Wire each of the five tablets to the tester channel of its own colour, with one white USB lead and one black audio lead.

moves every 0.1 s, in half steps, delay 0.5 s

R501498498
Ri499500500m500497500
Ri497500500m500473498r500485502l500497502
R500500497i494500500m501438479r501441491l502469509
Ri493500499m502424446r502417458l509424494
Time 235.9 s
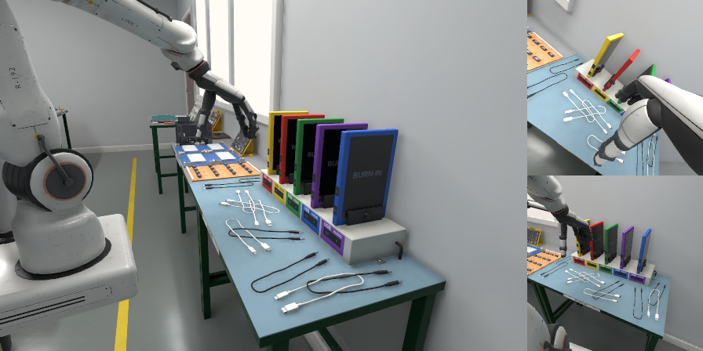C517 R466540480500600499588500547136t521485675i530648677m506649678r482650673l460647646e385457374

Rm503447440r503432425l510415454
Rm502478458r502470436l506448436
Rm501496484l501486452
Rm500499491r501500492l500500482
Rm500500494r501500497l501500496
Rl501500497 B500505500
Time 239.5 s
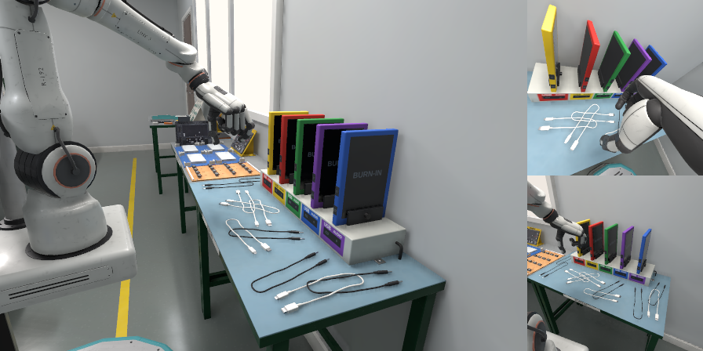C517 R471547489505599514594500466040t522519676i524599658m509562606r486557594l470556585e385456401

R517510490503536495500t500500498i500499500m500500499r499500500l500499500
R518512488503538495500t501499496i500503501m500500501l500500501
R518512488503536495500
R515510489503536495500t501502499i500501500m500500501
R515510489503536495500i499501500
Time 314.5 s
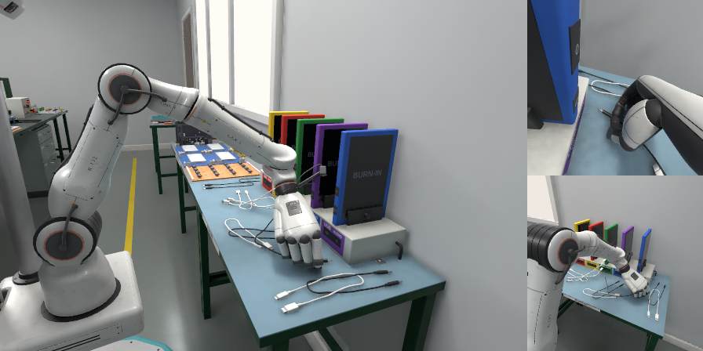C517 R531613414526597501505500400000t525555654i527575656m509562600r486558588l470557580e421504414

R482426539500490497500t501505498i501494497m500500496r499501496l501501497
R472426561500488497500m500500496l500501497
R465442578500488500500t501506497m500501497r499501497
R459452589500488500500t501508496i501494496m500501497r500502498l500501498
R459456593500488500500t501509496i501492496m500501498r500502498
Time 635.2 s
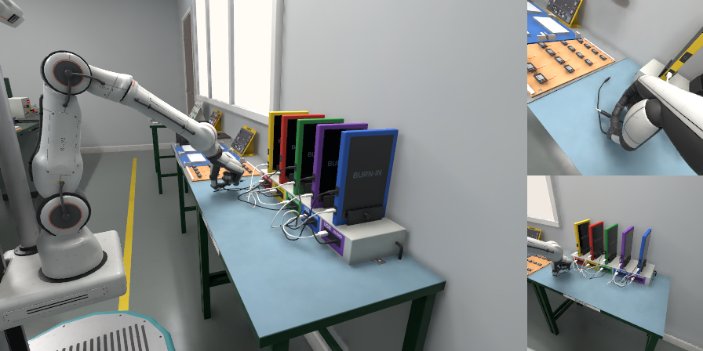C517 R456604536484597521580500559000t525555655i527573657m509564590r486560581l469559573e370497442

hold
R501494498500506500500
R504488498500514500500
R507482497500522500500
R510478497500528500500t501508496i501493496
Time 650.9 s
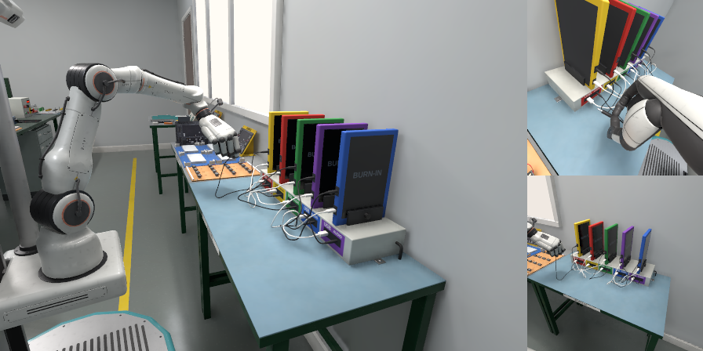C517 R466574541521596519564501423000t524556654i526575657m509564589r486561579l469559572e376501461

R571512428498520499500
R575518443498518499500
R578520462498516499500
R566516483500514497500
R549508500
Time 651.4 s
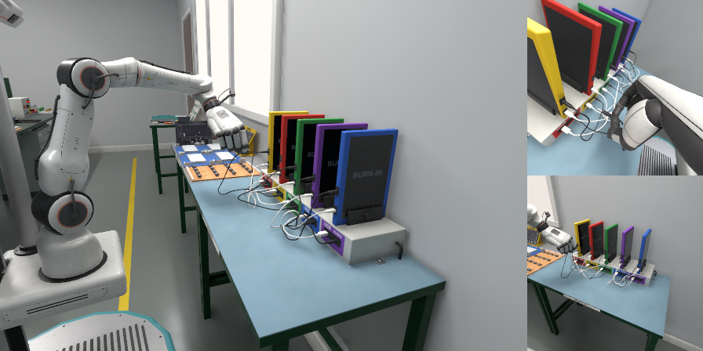C517 R479567518524596515550501413000t524556654i526575657m509564589r486561579l469559572e378500455

R528500505500504497500
R510498502t502510495i502490495
R501498498t502509495i502491495
Rt501506497i501495497
hold
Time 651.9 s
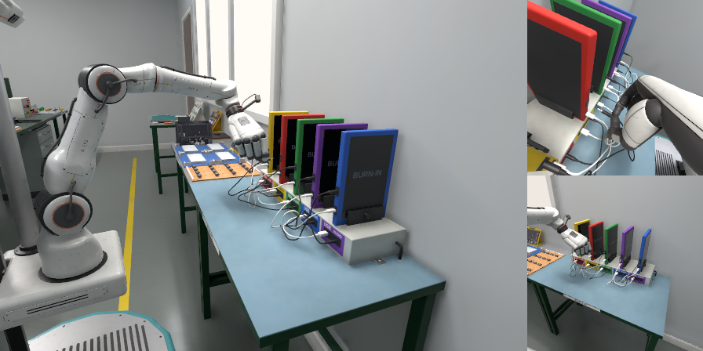C517 R498571508526596511537501407000t524556654i526575657m509564589r486561579l469559572e389505460

R499498502501498498500
R503496507501494498500
R505496506
R508498503
R504498501
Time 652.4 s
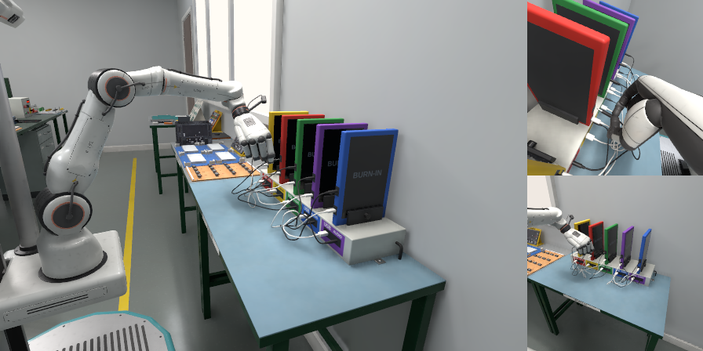C517 R501571508527596510536500407000t524556655i527575657m509564589r486561579l469559572e390506461

R503496500
R500494500
R500496500500498500500
R500494500
R500494500
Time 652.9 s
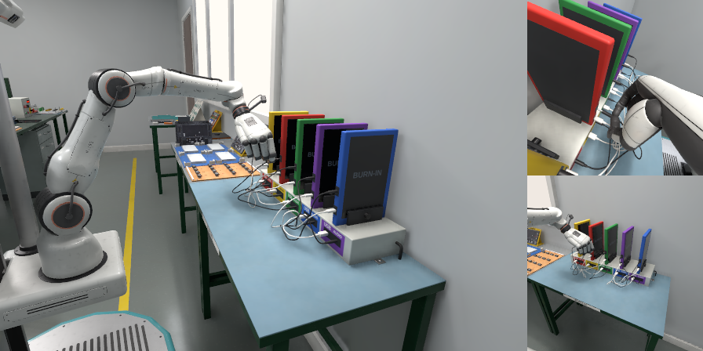C517 R502571510527596511538500408000t524556655i526575657m509564589r486561579l469559572e391506462

R497494500t501507497i501493497
R497494500t501508496i501492496
R501494498t501509496i502491495
R505494496t501511495i502489494
R505494496t502512494i503488493
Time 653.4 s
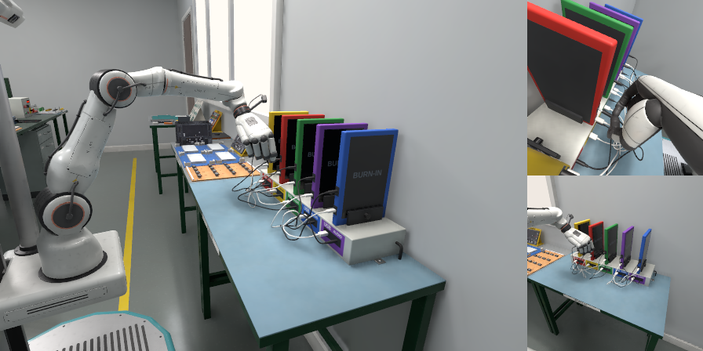C517 R503570510527596512539500408000t524556655i526575657m509564589r486561579l469559572e391506462

Ri503487493
hold
Rt501512494
hold
Rt501513493i500485491
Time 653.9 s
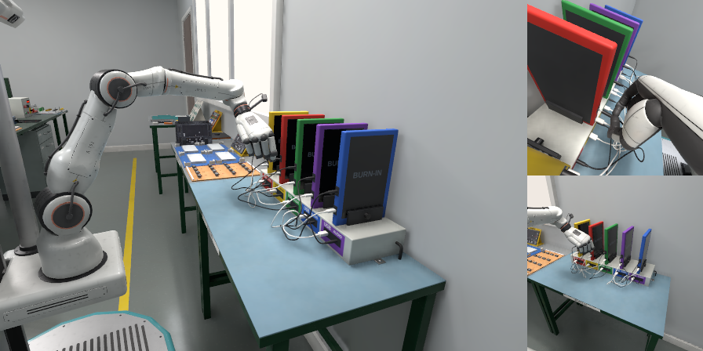C517 R503570510527596511539500408000t524557655i526576657m509564589r486561579l469559572e391506462

R503496502t502520488i501478485m500500501r500500501l501500501
R507494505t504526484i502473481
R508494506i502473480r499500500
R509496504
R511496505l500500499
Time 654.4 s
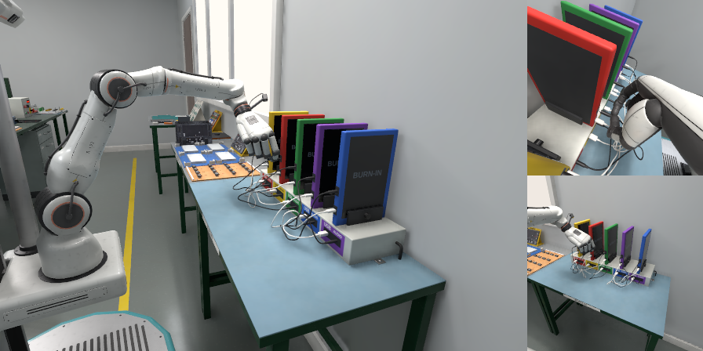C517 R503570510527596511538500408000t525557655i530576659m509564589r486561579l469559572e391506462

R513498506
R513496506
R511496505
R511496505
hold
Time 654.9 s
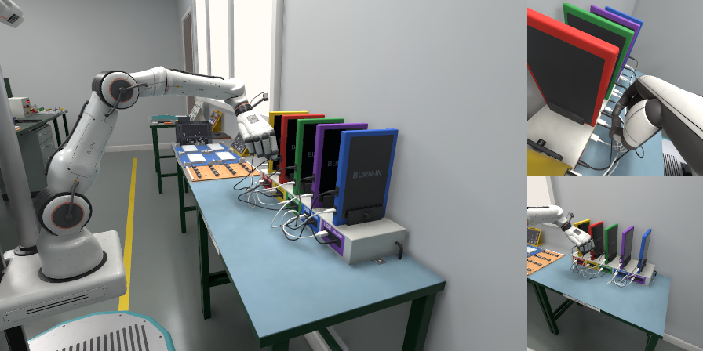C517 R504569511527596512538500408000t521558655i526576658m509564589r485561580l469559573e393507463

hold
R507498500t507525485i506474482
R503500495t506515490i504484488m500498504r500499502l501498503
R501500496t504500497i501499495m500496508r501497509l501498504
R498498496t503492500i499508498m500499513r501497512l501498508
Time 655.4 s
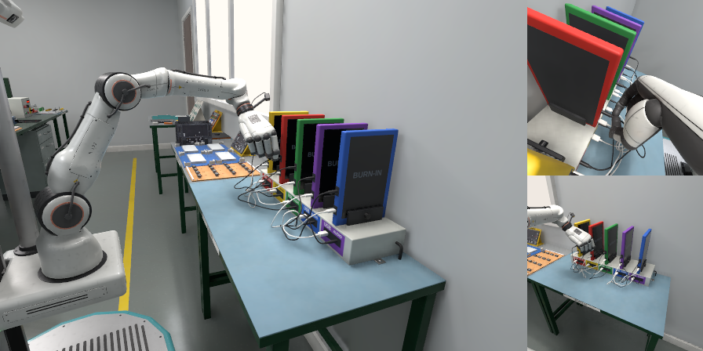C517 R505569511527596512538500407000t521558655i526576658m509564589r485561580l469559572e394508464

R496496495t503491501i499509500l501499506
R493496495m500501506r500499506l500499503
R492490494t500497501m500500503l500500502
R486482492i500499500m500500502l500500502
R465476483501500498500t500501500i500499500l501500502
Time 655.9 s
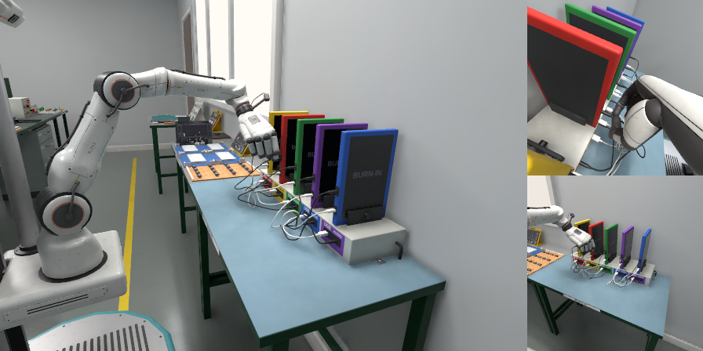C517 R505569511527595512539500408000t524556653i526578655m509560598r486558588l469557577e393507463

R444472472502502497500l501500502
R424462461502502494500l501500502
R416458456502502494500t500497500i500502500l500499502
R416456453502502494500t500491500i499508500
R415454450502502494500t499486502i498513500
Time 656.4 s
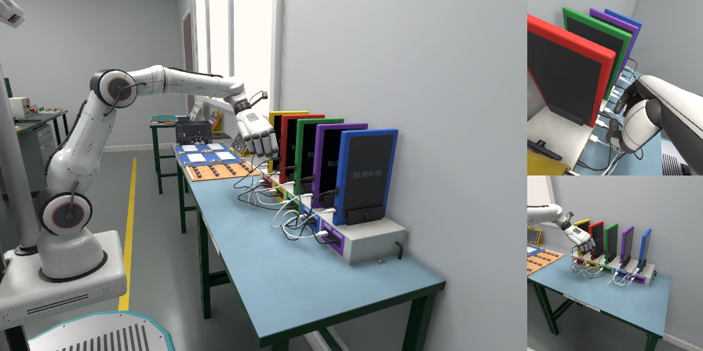C517 R501566509528595512539500408003t524549655i525584657m509562605r486557594l469556582e389505460

R418456450502502494500t498484503i497516503
R421458452502502494500t496484512i497517513
R437466461t498486517i498516520
R456476472500502500500t500484516i499514515
R478488487t502484509i500515507
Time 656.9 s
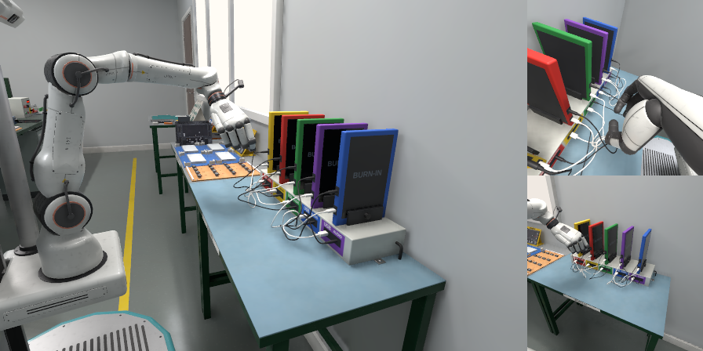C517 R478554496536592514538500407019t524538656i524595657m509562605r486557594l469555585e369497443

Rt500487503i500512501
Rt502491501i500508500
R501500498
Rt499498500
hold
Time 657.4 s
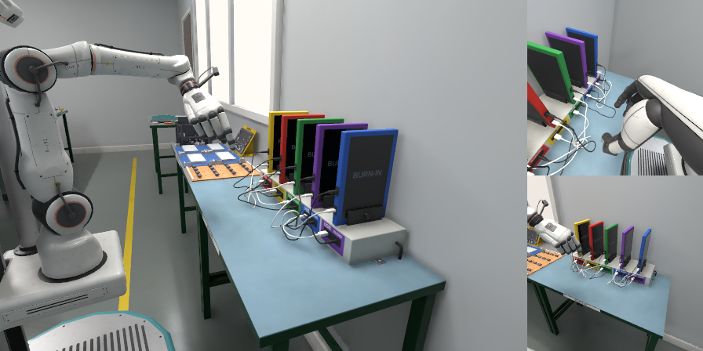C517 R465547489539591516537500407055t522514676i521619678m509562605r486557594l469555585e357496430

hold
hold
hold
hold
hold
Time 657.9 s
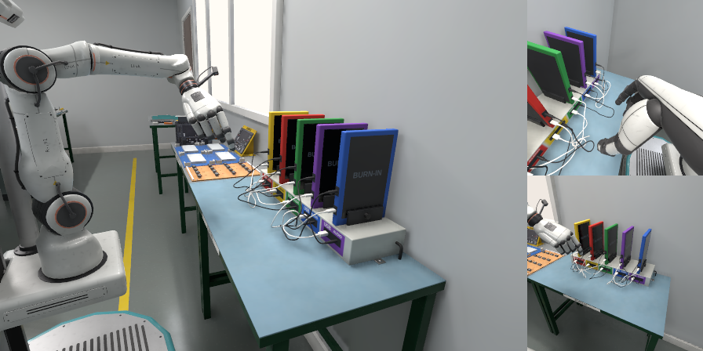C517 R466547489538591515537500407067t522506677i521627678m509562605r486557594l469555585e357496430

hold
hold
hold
hold
hold
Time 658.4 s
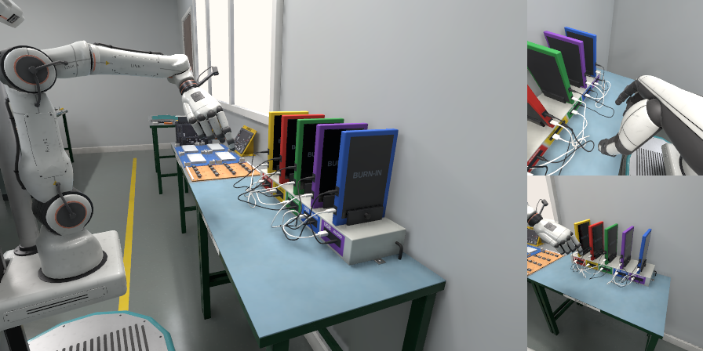C517 R466547489538591515537500407067t521506677i521627678m509562605r486557594l469555585e357496430

done
